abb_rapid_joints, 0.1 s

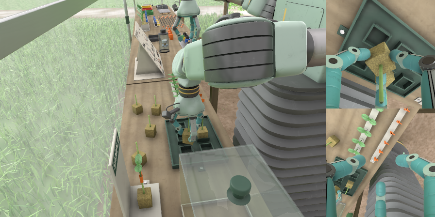R joints 114 71 -91 125 -117 130 8, 352 -347 291, 0 0 -100, -100 -1 0, 54, tips 0 -35 146, 30 18 147, -30 18 147. L joints 98 18 -115 111 -114 79 44, 423 48 84, 0 0 -100, 91 -42 0, 36, tips 0 24 146, 24 -13 146, -24 -13 146. Torso joints 392. Base. Camera 520 596 539, -3 -84 -54, -99 8 -7
T_ROB_R: MoveAbsJ [114.3,71.2,-90.9,125.0,-117.4,129.7,8.5], vmax, fine, tool0;
T_ROB_R: g_MoveTo 54.2;
T_ROB_R: Set_thumb [0.0,-35.0,146.2];
T_ROB_R: Set_index [30.4,17.7,146.9];
T_ROB_R: Set_middle [-30.4,17.7,146.9];
T_ROB_L: MoveAbsJ [97.9,18.3,-114.6,111.1,-113.6,78.8,44.5], vmax, fine, tool0;
T_ROB_L: g_MoveTo 36.3;
T_ROB_L: Set_thumb [0.0,24.4,145.6];
T_ROB_L: Set_index [23.8,-13.0,146.0];
T_ROB_L: Set_middle [-23.8,-12.6,146.0];
Set_torso [391.8];
Set_base [0.0,0.0,0.0];

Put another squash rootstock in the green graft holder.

T_ROB_R: MoveAbsJ [115.3,70.9,-90.8,124.4,-117.3,130.9,7.6], vmax, fine, tool0;
T_ROB_R: g_MoveTo 53.7;
T_ROB_R: Set_thumb [0.0,-34.7,146.2];
T_ROB_R: Set_index [30.1,17.3,146.1];
T_ROB_R: Set_middle [-30.1,17.4,146.1];
T_ROB_L: MoveAbsJ [98.7,20.0,-113.8,117.6,-115.2,80.3,59.5], vmax, fine, tool0;
T_ROB_L: g_MoveTo 21.3;
T_ROB_L: Set_thumb [0.0,21.1,144.3];
T_ROB_L: Set_index [15.0,-10.7,143.1];
T_ROB_L: Set_middle [-15.2,-8.8,143.1];
Set_torso [384.7];
Set_base [0.1,0.1,0.0];
